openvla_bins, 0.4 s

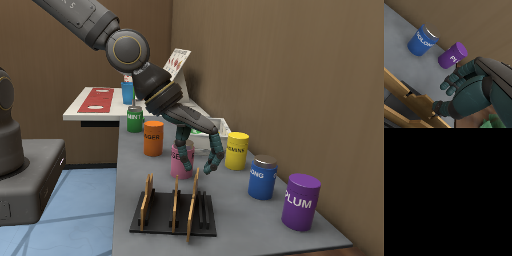R 10 65 482, 0 96 27, 100 2 -9, 20, tips 13 23 105, 18 56 106, 3 56 105. Base. Camera 293, 7 -95 -29

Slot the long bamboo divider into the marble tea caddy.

128 128 129 129 129 127 63 128 128 128 128 128 128 128 128 128 128 128 128
